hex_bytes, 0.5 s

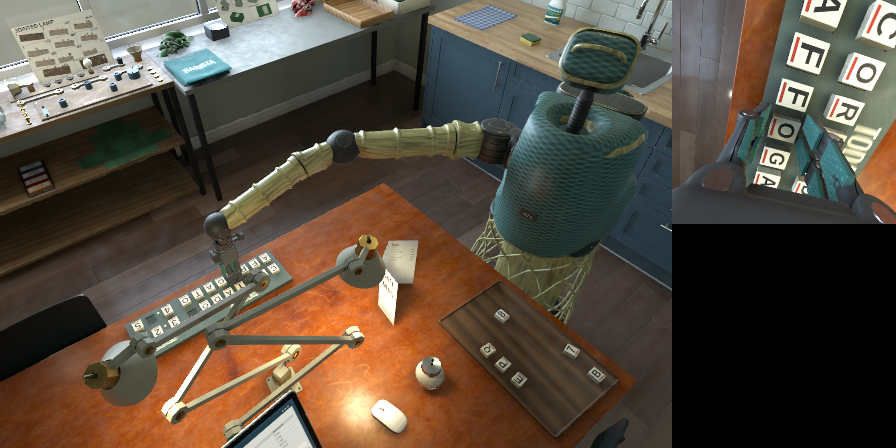R -405 1262 1036, 0 100 0, 58 0 -81, 44. Base. Camera 1301, -2 71 71, 100 3 0

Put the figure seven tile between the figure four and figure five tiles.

80C80B76B8008008009CA800800800
